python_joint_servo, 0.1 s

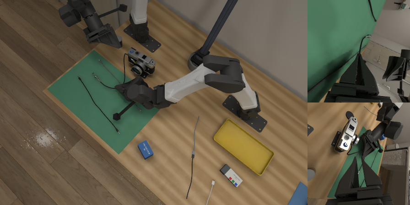R joints -29 -4 118 85 44 2, 246 -263 153, 15 73 -66, 58 48 66, 14. L joints 50 37 108 -19 46 -110, 350 -188 28, -16 -89 -42, 4 -43 90, 3. Camera 612 180 911, -33 -21 -92, -65 76 5
right.servo_j([-0.511, -0.074, 2.068, 1.482, 0.776, 0.041])
right.gripper.move(0.014)
left.servo_j([0.879, 0.646, 1.885, -0.336, 0.810, -1.919])
left.gripper.move(0.003)

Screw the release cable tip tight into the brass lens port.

right.servo_j([-0.553, -0.159, 2.025, 1.487, 0.773, 0.088])
left.servo_j([0.890, 0.641, 1.852, -0.234, 0.841, -1.963])
left.gripper.move(0.000)
